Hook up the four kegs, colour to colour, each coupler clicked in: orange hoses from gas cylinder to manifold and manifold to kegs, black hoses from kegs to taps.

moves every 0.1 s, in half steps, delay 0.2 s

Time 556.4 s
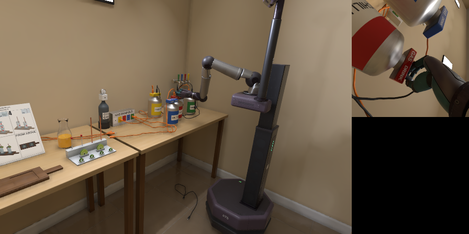C518 R511591713442491581419494441009t512536624i524559625m506561625r490543556l478542551e562518644

R504526501
hold
hold
R500500502500500500500
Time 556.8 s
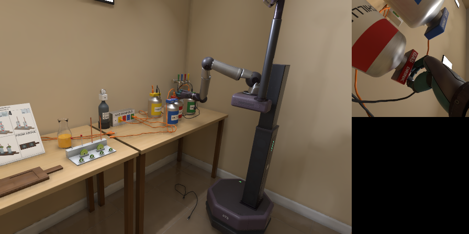C518 R511592713442490581419494441009t509536623i523559625m506561625r490543556l478542551e561520644

hold
hold
hold
hold
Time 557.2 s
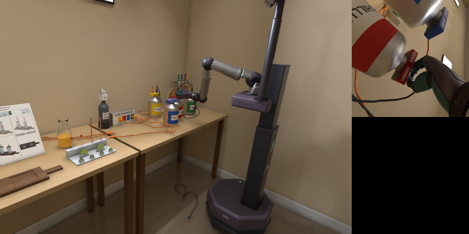C518 R511592713442491581419493441009t510536624i523559625m506561625r490543556l478542551e561519645

hold
R502504502
R502506502
R504510501
R504512499
R504514499
R504516499
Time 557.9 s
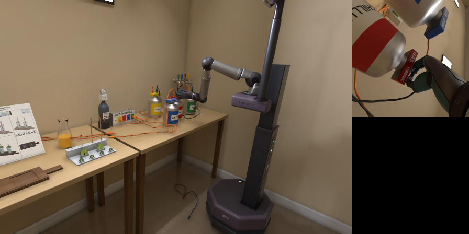C518 R511592713442490581419493441009t510536624i524559625m506561625r490543556l478542551e561520645

R502518500
R502520502
hold
R502522502
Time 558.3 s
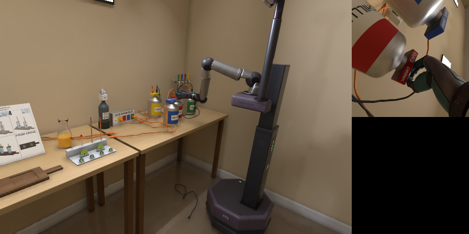C518 R511592713442489581420492441009t509536624i523559625m506561625r490543556l478542551e561520645

hold
hold
hold
hold
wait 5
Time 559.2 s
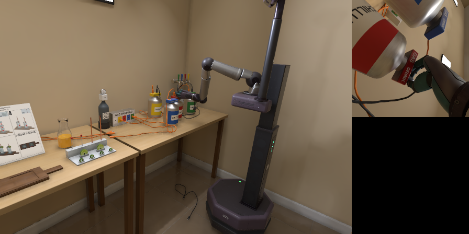C518 R511592713442490581420492441009t509536623i523559625m506561625r490543556l478542551e561520645

hold
hold
R500500502500500500500
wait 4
R502498502500500500500
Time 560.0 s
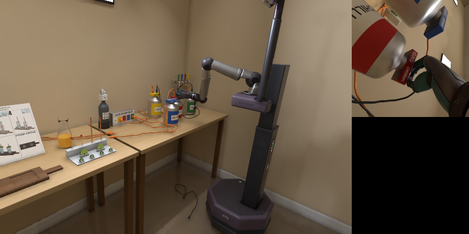C518 R511592713442490581420491441009t510536624i524559625m506561625r490543556l478542551e561520645

hold
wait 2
R504498501
hold
hold
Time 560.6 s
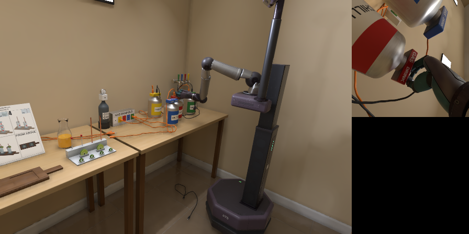C518 R511592713442490581420491441009t511536624i524559625m506561625r490543556l478542551e561519645

R502498500
R502502500t505521492i498490496m499490495
R502512500502500498500t501506498i499497499m500497499
R502522500t500499500i500501500m500501500
R502524500501500496500t501497500i500504500m500503500
